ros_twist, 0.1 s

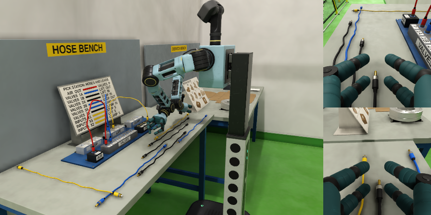R 312 -266 82, -3 -92 -40, -100 3 0, 19, tips 19 -18 131, 19 18 131, -19 18 131, -19 -18 131. L 334 249 85, 4 92 -38, 100 -4 1, 20, tips 19 18 131, 19 -18 131, -19 -18 131, -19 18 131. Base. Camera -316 1456 574, 42 -87 -25, -90 -43 -2

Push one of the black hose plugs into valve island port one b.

right_twist: {linear: {x: 0.004, y: 0.029, z: 0.006}, angular: {x: -0.03, y: 0.00, z: 0.00}}
right_gripper: {position: 0.020}
right_thumb: {thumb_x: 0.000, thumb_y: 0.000, thumb_z: 0.000}
right_index: {index_x: 0.000, index_y: 0.000, index_z: 0.000}
right_middle: {middle_x: 0.000, middle_y: 0.000, middle_z: 0.000}
right_ring: {ring_x: 0.000, ring_y: 0.000, ring_z: 0.000}
left_twist: {linear: {x: 0.004, y: 0.029, z: -0.009}, angular: {x: 0.00, y: 0.00, z: 0.00}}
left_gripper: {position: 0.020}
left_thumb: {thumb_x: 0.000, thumb_y: 0.000, thumb_z: 0.000}
left_index: {index_x: 0.000, index_y: 0.000, index_z: 0.000}
left_middle: {middle_x: 0.000, middle_y: 0.000, middle_z: 0.000}
left_ring: {ring_x: 0.000, ring_y: 0.000, ring_z: 0.000}
cmd_vel: {linear: {x: 0.001, y: 0.009}, angular: {z: 0.01}}
